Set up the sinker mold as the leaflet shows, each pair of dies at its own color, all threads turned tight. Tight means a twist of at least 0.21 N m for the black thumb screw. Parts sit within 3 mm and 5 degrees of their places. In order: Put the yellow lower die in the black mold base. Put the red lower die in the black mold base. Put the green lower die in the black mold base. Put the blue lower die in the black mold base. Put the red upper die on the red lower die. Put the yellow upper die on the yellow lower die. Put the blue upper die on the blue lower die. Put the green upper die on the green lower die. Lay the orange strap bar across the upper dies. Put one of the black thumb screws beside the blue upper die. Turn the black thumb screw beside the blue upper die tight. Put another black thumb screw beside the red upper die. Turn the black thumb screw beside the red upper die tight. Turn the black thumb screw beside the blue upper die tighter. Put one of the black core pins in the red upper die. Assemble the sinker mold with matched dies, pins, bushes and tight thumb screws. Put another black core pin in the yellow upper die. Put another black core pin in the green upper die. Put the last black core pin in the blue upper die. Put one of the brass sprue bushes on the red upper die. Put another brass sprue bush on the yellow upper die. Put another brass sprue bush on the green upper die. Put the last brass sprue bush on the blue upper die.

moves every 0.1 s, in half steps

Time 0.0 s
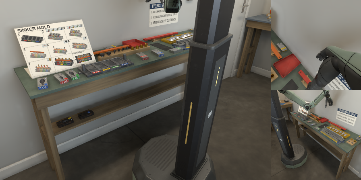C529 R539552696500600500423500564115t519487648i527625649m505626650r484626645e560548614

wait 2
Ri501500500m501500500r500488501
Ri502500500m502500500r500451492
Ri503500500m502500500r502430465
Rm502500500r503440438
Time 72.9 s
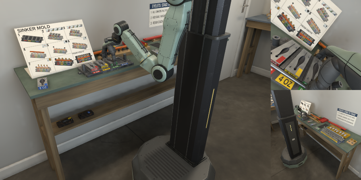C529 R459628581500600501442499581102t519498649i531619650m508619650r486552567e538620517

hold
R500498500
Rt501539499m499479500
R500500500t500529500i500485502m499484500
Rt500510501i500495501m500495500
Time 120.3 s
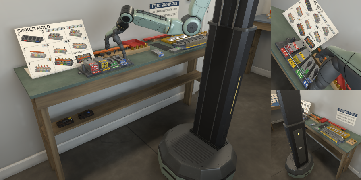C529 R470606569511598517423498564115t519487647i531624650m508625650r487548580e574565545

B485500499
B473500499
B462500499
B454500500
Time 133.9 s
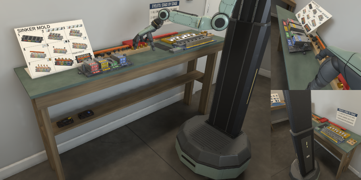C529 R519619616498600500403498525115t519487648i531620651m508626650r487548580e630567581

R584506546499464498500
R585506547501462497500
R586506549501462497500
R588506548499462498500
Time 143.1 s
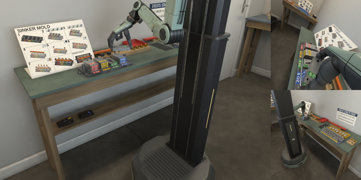C529 R478606583499600500401499487103t519493649i531615650m508615650r487552567e545568517

B562500500
B560500500
B557500500
B555500501
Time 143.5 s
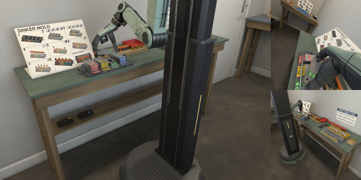C529 R453606565499600500401499487103t521493649i530615650m508615650r487552567e523568501

B552500501
Rt500537503 B549500500
B545500500
B541500500
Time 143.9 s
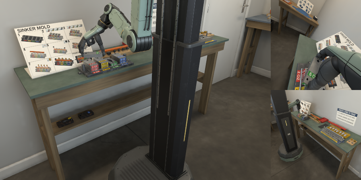C529 R436606553499600500401499487103t520493649i530615650m508615650r487552567e505568488

B538500500
B534500500
B529500500
B524500500
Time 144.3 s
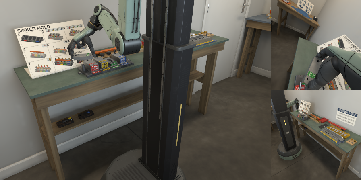C529 R424606544499600500401499487103t520493649i530615650m508615650r487552567e493568479

Rt499537503i499478501m500481499 B519500500
B515500500
B510500500
B505500500
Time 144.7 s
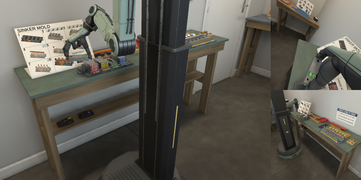C529 R419606541499600500401499487103t519493649i530615650m508615650r487552567e487568475

B501500497
B500500489
B500500478
B500500467
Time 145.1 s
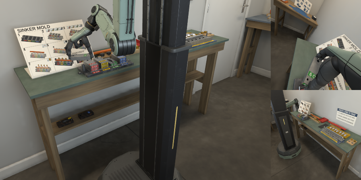C529 R423606545499600500400499492103t519493649i530615650m508615650r487552567e487568476

B500500458
B500500451
R503498501 B500500446
R503498501500502500500 B500500442
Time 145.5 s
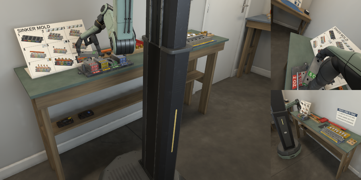C529 R434606558499600500400499508103t519493649i530615650m508615650r487552567e487568479

B500500439
R500498500 B500500439
B500500441
B500500445
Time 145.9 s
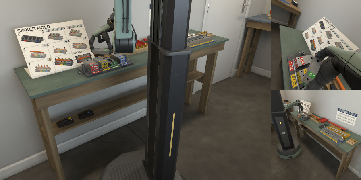C529 R451606570499600500404499527103t519493649i530615650m508615650r487552567e488568482

B500500452
B500500459
R499498498 B500500468
B500500478
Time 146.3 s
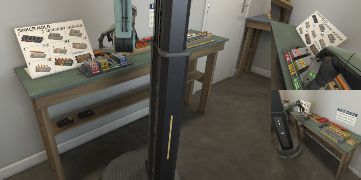C529 R462606576499600500408499538103t519493649i530615650m508615650r487552567e489568485

B500500488
R497498499
R497498499500498500500
hold
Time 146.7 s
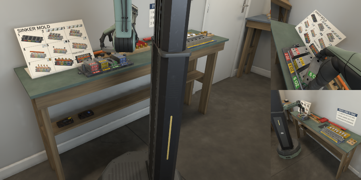C529 R463606576499600500408499539103t519493649i530615650m508615650r487552567e489568486

hold
R497504503500510500500
R494512507500520500500
R492516506500526500500
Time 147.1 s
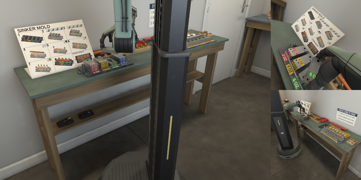C529 R462608578499600500412499548103t519493649i530615650m508615650r487552567e488568484

R489520509500532500500
R490522511500536500500
R490522511500536500500
R490520511502536499500
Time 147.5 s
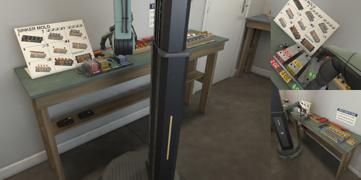C529 R460613580499600500428499570103t519493649i530615650m508615650r487552567e488569478

R490520511502534499500t501536503i499477501
R493514508502524499500
R495506504502514499500
R498502501500508500500
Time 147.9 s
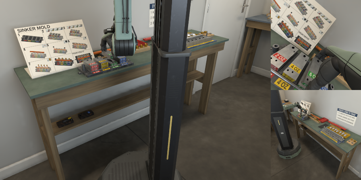C529 R458616582499600500441499581103t519493649i531615650m508615650r487552567e488569475

R500502500
hold
hold
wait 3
R500508500
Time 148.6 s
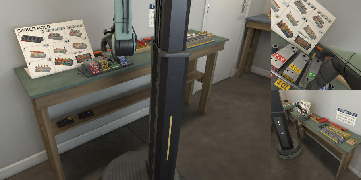C529 R458617582499600500441499581103t519493649i531615650m508615650r487552567e488569475

R500520500501502502500
R500522500
R502520499502502499500
R502514499
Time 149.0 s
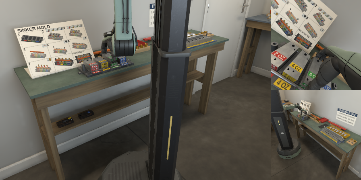C529 R458621582499600501442499582103t519493649i531615650m508615650r487552567e488569474

R500510500
R500508500
R500508500
hold
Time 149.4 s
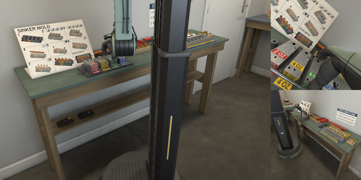C529 R458624582499600501442499582103t519493649i531615650m508615650r487552567e488569474

Rt502536503
hold
hold
Rt501518503i499489501m500490500
Rt499500500i500499500m500500501
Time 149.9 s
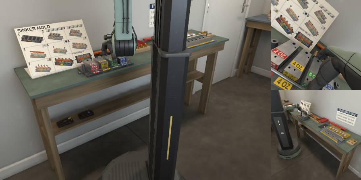C529 R458624582499600501442499582104t519492649i531615650m508615650r487552567e488569474

Ri500501500m500501500
Rt499500500
Rt500501500i500501500m500501499
R500496500t501500500i500501500m500501500
R500482500t501498499i500505500m500505500r500500501
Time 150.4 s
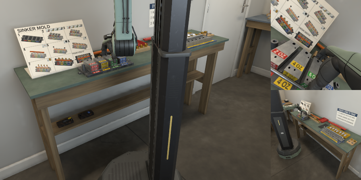C529 R458624582499600501442499582108t519490648i531617650m508618650r487552567e488569474

R500468500t501497499i500505501m500508500r500498506
R499462498i500503501r500497508
R500464500i500504500r500497508
R500478500r500499506
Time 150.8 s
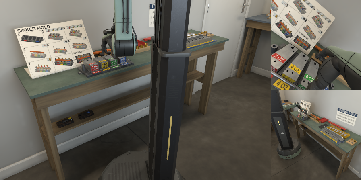C529 R458616582499600501442498582115t520488647i531623650m508626650r487549575e488569474

Rr500500504
Rr500500503
hold
hold
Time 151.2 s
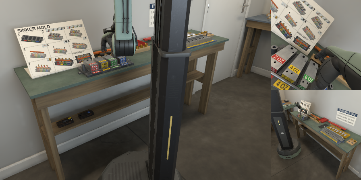C529 R458615582499600501442499582115t520487647i531625649m508626650r487548579e488569474

hold
R498498525t500507501i500494501m500498500
R498498554t500510501i500491501m500495500
R496500579t500512501i500489501m500492500
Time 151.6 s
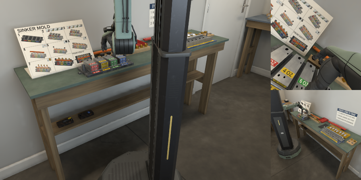C529 R458615588499600501442499582109t520493648i531620650m508624650r487548579e488568480

R492504595t500511500i500490500m500490500
R491502603t500511500i500490500m500489500
R492502600503500501500t499511500i500489500m500489500
R494502599t500511500i500489500m500489500
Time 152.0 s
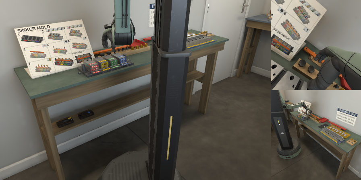C529 R456616612499600501442499582079t519509649i531604650m508609650r487548579e486565502

R492502600t500511500i500489500m500489500
R493502602t500511500i500489500m500489500
R494504599t500510500i500489500m500489500
R494504584t500502500i500495500m500489500
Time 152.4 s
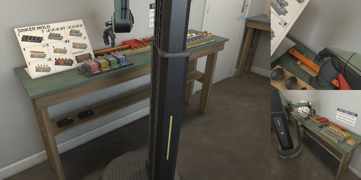C529 R455617634499600501442499582052t520522649i531591650m508595650r487548579e484556524

R495504562t500501500i500496500m500495500
R498508534t500497500i500499500m500499500
R499512513t500507499i500495499m500498499r500500499
R499512503503500501500t499500500i500499500m500498500r500500501
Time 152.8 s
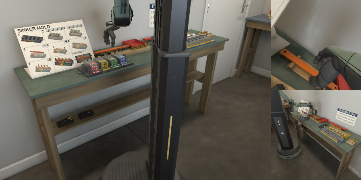C529 R454619641499600501442498582047t520523648i531587649m508590650r487548579e483550534

Rt500501500m500499500r500500501
Rt501509499i500497500m500495499r500500498
Rt500501500i500501500m500499500r499500500
Rr499500500
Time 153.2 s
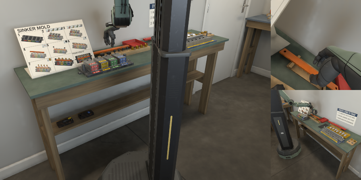C529 R454620641498600502442497582041t520527648i531587650m508587649r486548579e483550534

Rr500500501
R500502500
R497518508
R497536517500502500500
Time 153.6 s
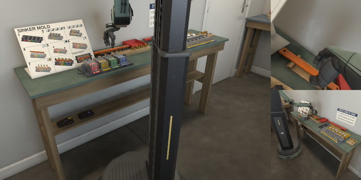C529 R454622643498600502443497582046t519524648i531588650m508588650r487548579e483549535

R497540512
R498536505
R500526500
R500514500
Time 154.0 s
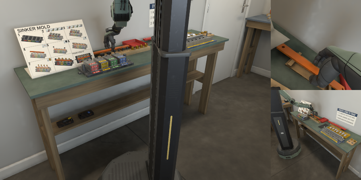C529 R453629644498600502443498582046t519524648i531588650m508588650r487548579e483545540

hold
hold
hold
Rt500502500i500499500m500498500
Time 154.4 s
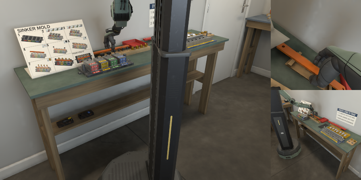C529 R453630644498600502443497582046t519524648i531588650m508588650r487548579e483545540

Rt500505500i500495500m500495500
Rt500509500i500492500m500492500
Rt500511500i500490500m500490500
Rt500510500i500489500m500489500
